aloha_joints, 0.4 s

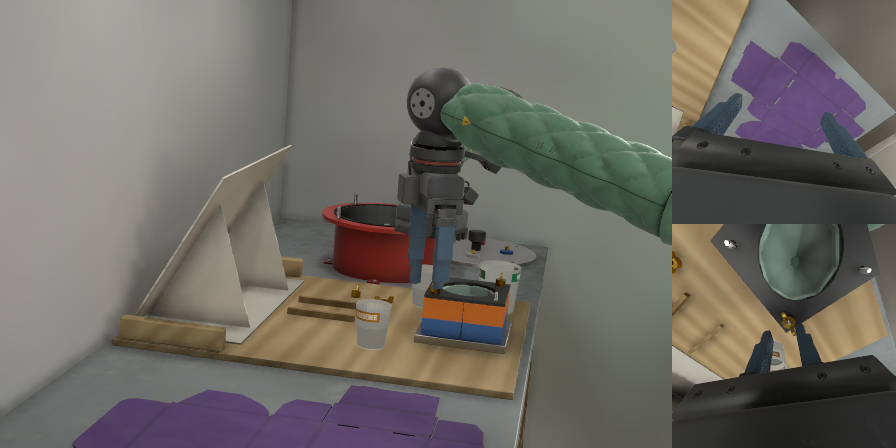R joints 116 42 -105 108 -71 87 -160, 722 -142 119, 0 0 -100, -69 73 0, 32. L joints 112 39 -91 89 106 -103 51, 824 198 233, 0 0 -100, 0 100 0, 110. Torso joints 457. Base. Camera 1235 1571 576, -20 -96 -21, -98 19 7
[1.948, 0.682, -1.590, 1.550, 1.856, -1.789, 0.898, 1.00, 2.026, 0.727, -1.826, 1.890, -1.240, 1.515, -2.789, 0.29, 0.457, 0.000, 0.000, 0.000]

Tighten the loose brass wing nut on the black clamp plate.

[1.948, 0.682, -1.589, 1.551, 1.856, -1.789, 0.898, 1.00, 2.025, 0.747, -1.821, 1.938, -1.252, 1.508, -2.792, 0.00, 0.457, 0.000, 0.000, 0.000]
